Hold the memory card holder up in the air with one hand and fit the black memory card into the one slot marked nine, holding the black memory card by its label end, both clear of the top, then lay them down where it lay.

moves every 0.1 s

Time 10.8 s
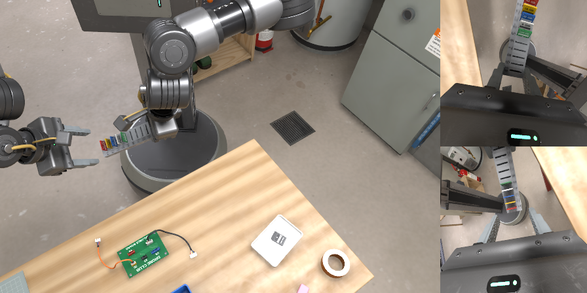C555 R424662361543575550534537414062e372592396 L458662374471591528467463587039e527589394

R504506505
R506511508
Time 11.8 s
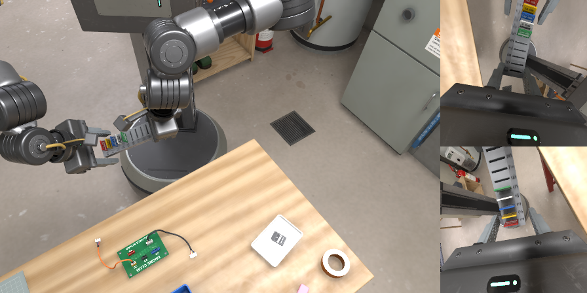C555 R431674369544575549533538413062e368598394 L458662374471591528466463586039e527589394

R500500501
R500500501500500500460
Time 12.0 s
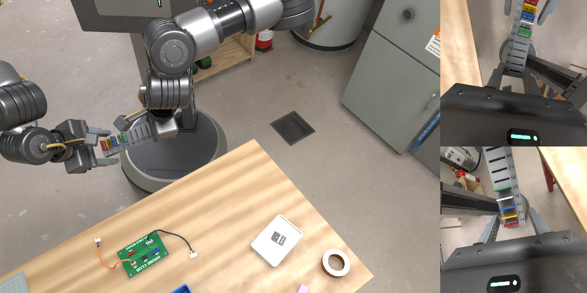C555 R431674369544575549533537413062e368598394 L458662374471591528466463587039e527589394

R500500500500500500460
R500500500500500500460
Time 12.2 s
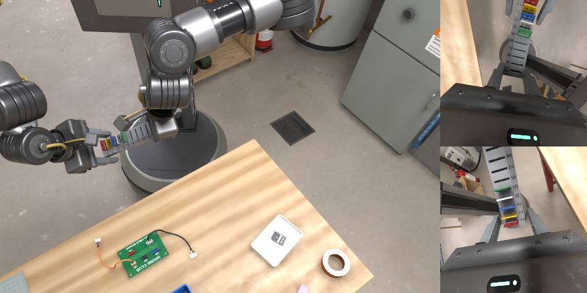C555 R431674369544575549533537413050e368598394 L458662374471591528466463587039e527589394

R500500500500500500460
R500500500500500500460
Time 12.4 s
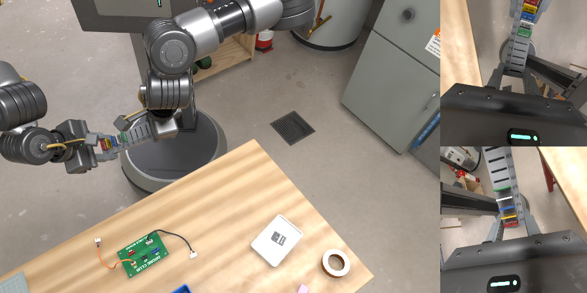C555 R431674369544575549533537413039e368598394 L458662374471591528467463587039e527589394

R500499500500500500490
R500499500500500500490
R500499500500500500490
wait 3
R500500501
hold
hold
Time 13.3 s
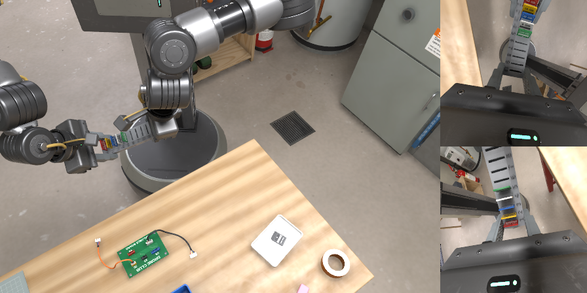C555 R432674369544575549533537413039e368598394 L458662374471591528467463587039e527589394

L500500500500500500515
hold
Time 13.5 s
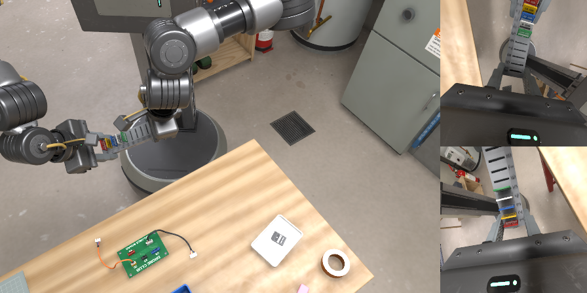C555 R431674369544575549533537413039e368598394 L458662374471591528467462587039e527589394

hold
hold
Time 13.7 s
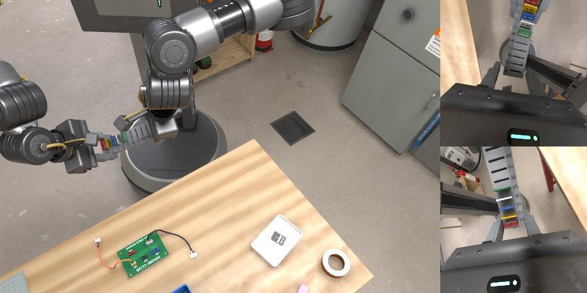C555 R431674369544575549533537413039e368598394 L458662374470591528467462587054e527589394

L500499500
L500498500
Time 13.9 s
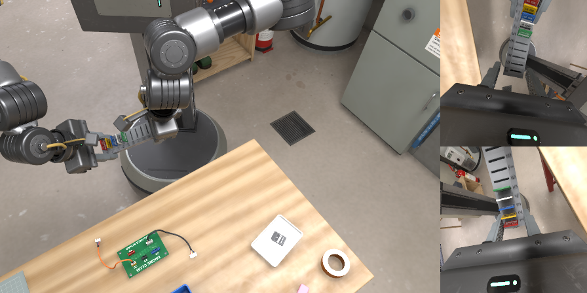C555 R431674369544575549533537413039e368598394 L458662374470591528467462587054e527589394

L502493498
L504487496500499500500
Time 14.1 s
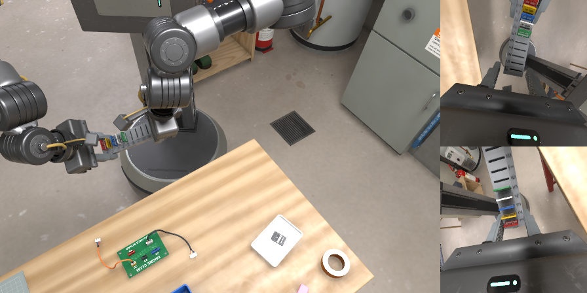C555 R431674369544575549533537413039e368598394 L458660373470591528467463587054e527588394

L508482492500497499496
L513480488499494499500
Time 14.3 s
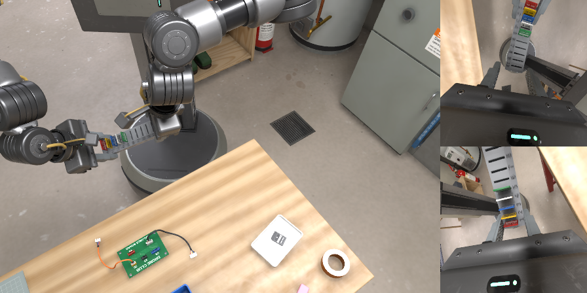C555 R431674369544575549533537413039e368598394 L460656371470592527464463586054e527586395

L520485482498487497494e509486509
L527495478498479496500
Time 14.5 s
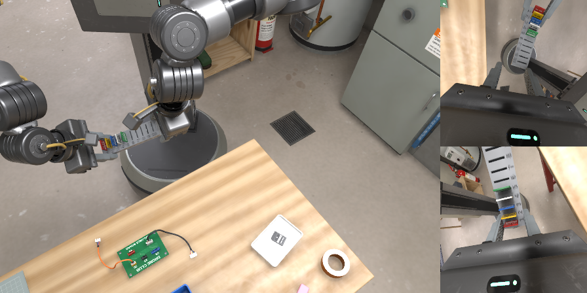C555 R431674369544575549533537413039e368598394 L465654367470593523454465582048e529583397

L533506474497473494497
L537514471496468493500
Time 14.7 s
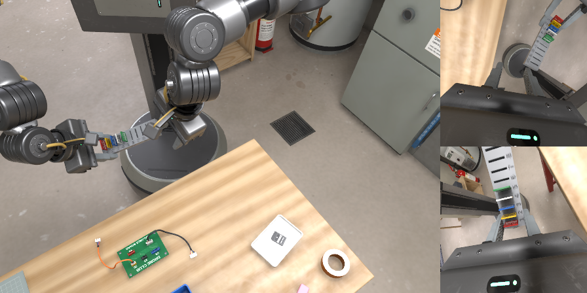C555 R431674369544575549533537413039e368598394 L472655362470594514437469571045e534583398

L539517470496465493500
L539518471496464493500
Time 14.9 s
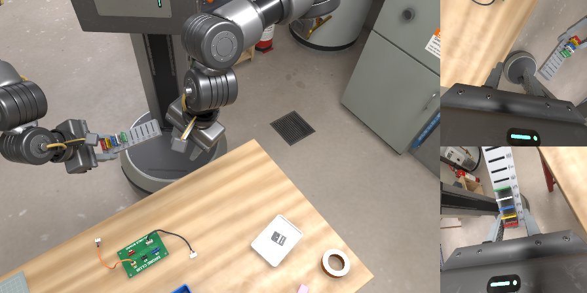C555 R432674369544575549533537413039e368598394 L480659356472596505420474553045e539586399

L540518471496464492495
L540518472496465492500
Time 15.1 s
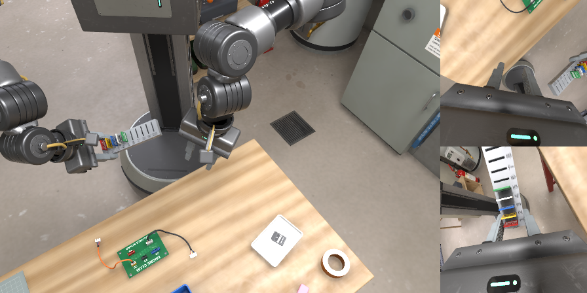C555 R432674369544575549533537413039e368598394 L486662351476597498410478538040e542589400

L541519471495464492500
L541518472495465492500e504506500
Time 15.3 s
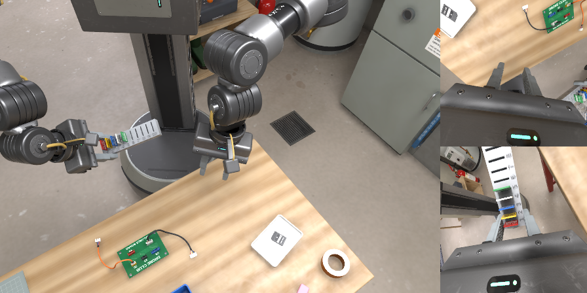C555 R431674369544575549533537413039e368598394 L496667344484598488401485508040e544591400

L542518472496464492495e498503498
L541517472496464492500
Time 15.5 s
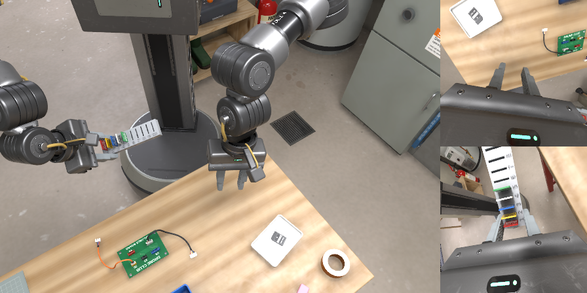C555 R432674369544575549533537413039e368598394 L505670338493598483402490483035e544592400

L541518473495465492497
L541518473495465492500
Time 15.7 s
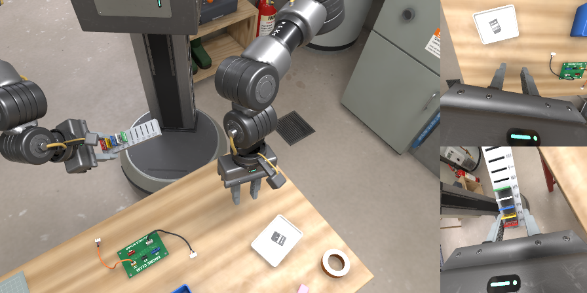C555 R431674369544575549533537413039e368598394 L514674333503598479409495460032e543594398

L542518474496465492500
L540518475496465492500
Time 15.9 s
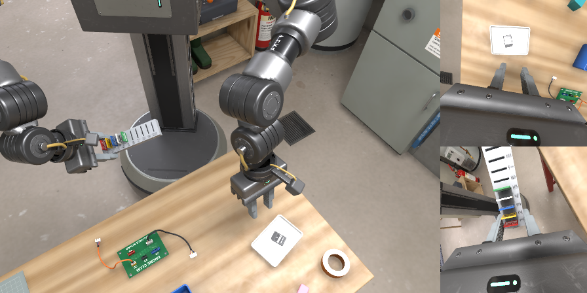C555 R432674369544575549533537413039e368598394 L523678327514597479421498438032e539597396

L535519478496469493500
L529520482497475494500
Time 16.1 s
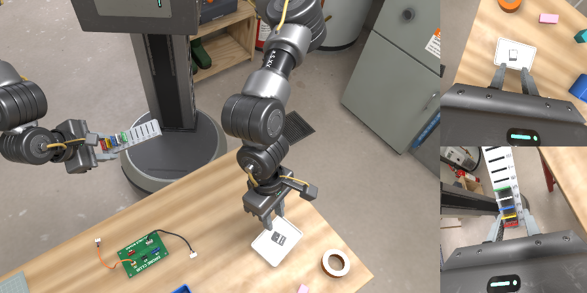C555 R431674369544575549533537413039e368598394 L530681323522596481436499423032e534601393

L520520487497483495500
L511518493498490497500
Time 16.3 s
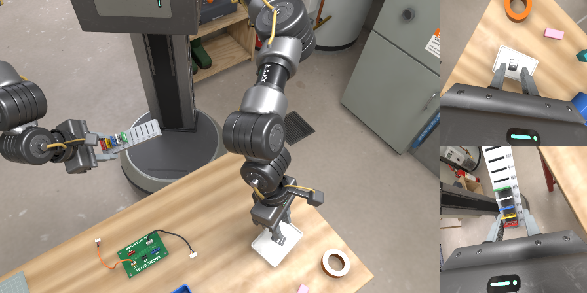C555 R431674369544575549533537413039e368598394 L533685321526595482444500417032e530606391

L504513497
L501507499500499499500
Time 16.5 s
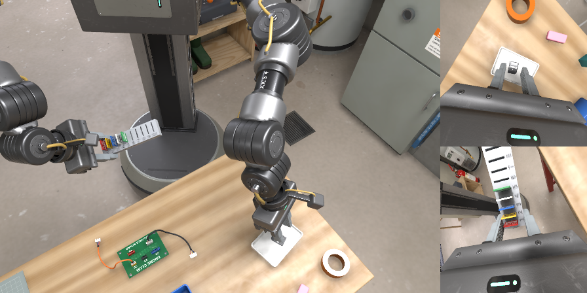C555 R432674369544575549533537413039e368598394 L534688320527595482447500415032e528608390

L500502500
hold
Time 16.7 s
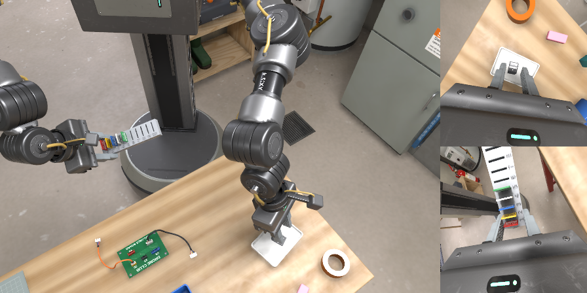C555 R431674369544575549533537413039e368598394 L534688320528594483447500415032e527609390

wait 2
L500501500
L500502500
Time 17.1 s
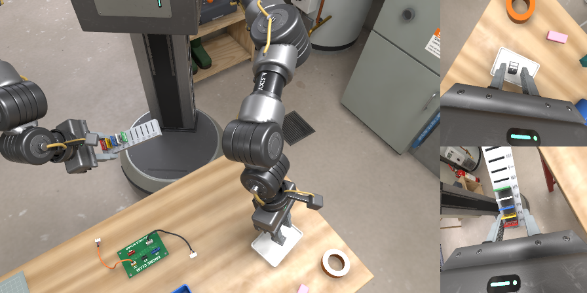C555 R432674369544575549533537413039e368598394 L534689320528594483447500415032e528609390

L501506499
L502510498
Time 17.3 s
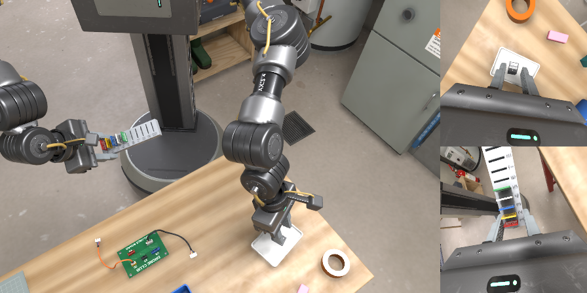C555 R431674369544575549533537413039e368598394 L534689320528594483447500415032e527609389

L503514496
L504515495
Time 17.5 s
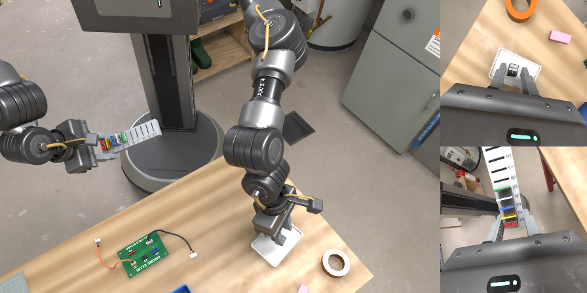C555 R432674369544575549533537413039e368598394 L535692319528594483447500415032e526612389

L504514496
L503511498
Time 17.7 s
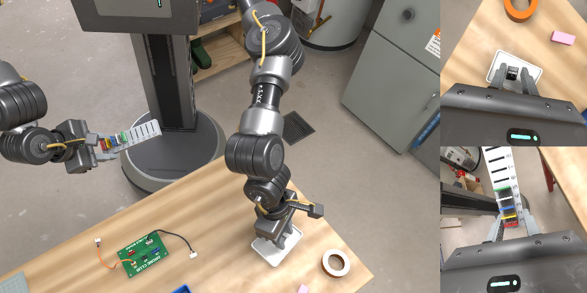C555 R432674369544575549533537413039e368598394 L536696319528594483447501415032e525614388

L502507499
L501505499
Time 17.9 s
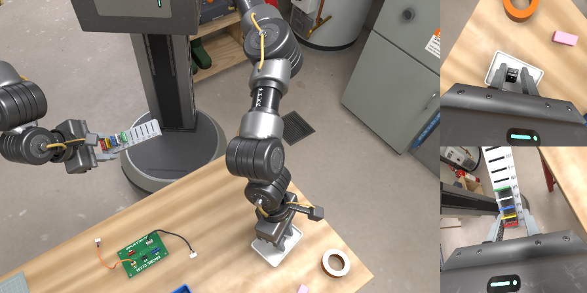C555 R431674369544575549533537413039e368598394 L536697318528594483447500415032e525616388

L501502499
hold
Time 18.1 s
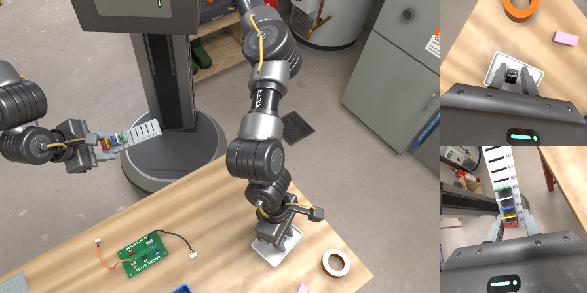C555 R432674369544575549533537413039e368598394 L536698318528594483447500415032e524616388

L500501500
L500501500500500500468
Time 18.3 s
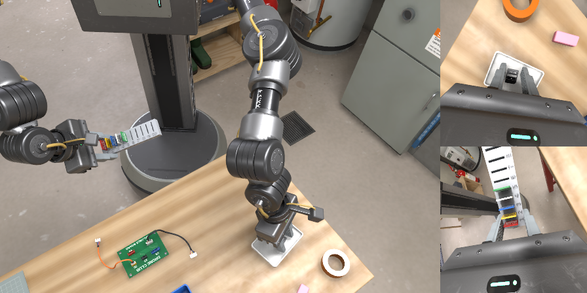C555 R431674369544575549533537413039e368598394 L536698318528594483447500415032e524616388

hold
hold
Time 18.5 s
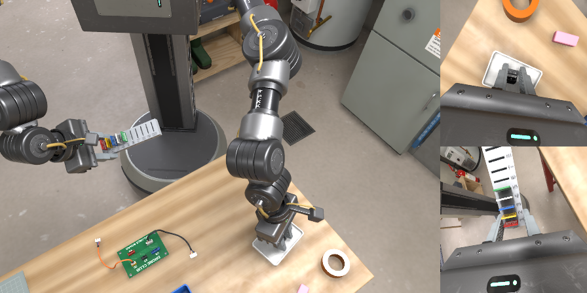C555 R431674369544575549533537413039e368598394 L536698318528594483447500415023e524616388

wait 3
L500500500
L500497500
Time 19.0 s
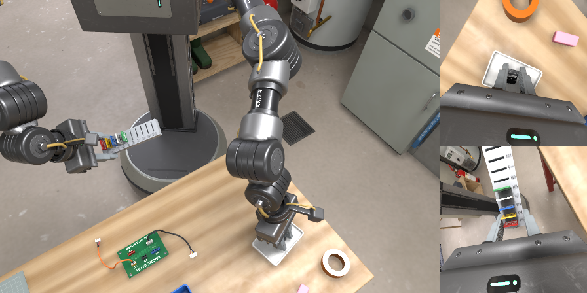C555 R431674369544575549533537413039e368598394 L536698318528594483447500415023e524616388

L500489501
L499480501499500501500
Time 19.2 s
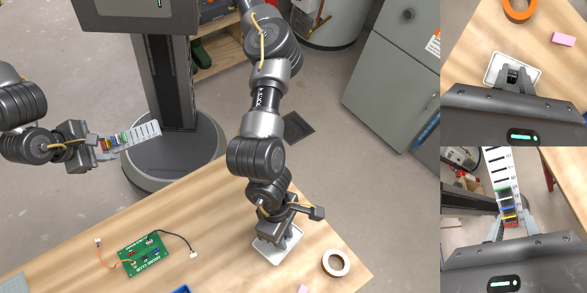C555 R432674369544575549533538413039e368598394 L536695318528594482447500415023e525615388

L495472504497503501500
L490469507494507502500
